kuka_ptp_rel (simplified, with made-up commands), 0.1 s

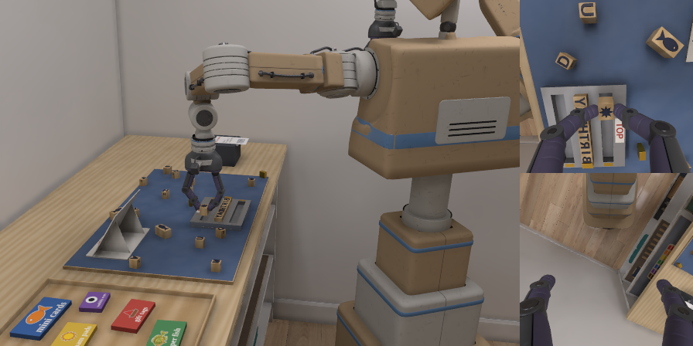R joints 150 -13 -120 77 -59 65 92, 346 -12 351, 0 0 -100, 0 100 0, 126, tips 0 -74 146, 0 74 147. L joints 69 113 -87 117 -70 -1 -20, 134 574 63, -1 0 -100, 42 91 0, 15, tips 0 16 146, 0 -16 146. Torso joints 492. Base. Camera -1132 835 629, 89 -29 -35, -30 -95 2

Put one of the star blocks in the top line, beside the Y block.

L: PTP_REL {A1 -0.13, A2 -0.24, A3 -0.46, A4 -0.23, A5 0.54, A6 -0.22, A7 -0.07}
L: GRIP(0.3)
